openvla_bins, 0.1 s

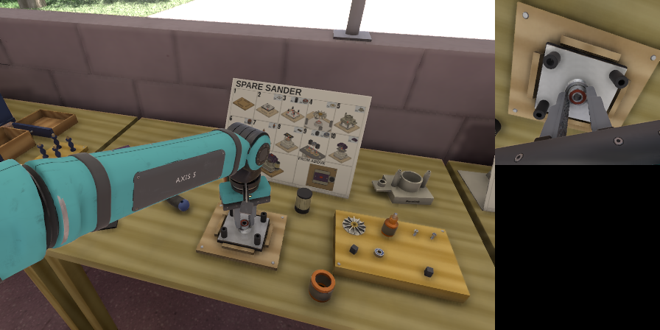R -7 140 717, -1 80 61, -96 15 -22, 25. Camera 1434, 1 -80 -60

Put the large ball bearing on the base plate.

128 130 129 128 128 128 0
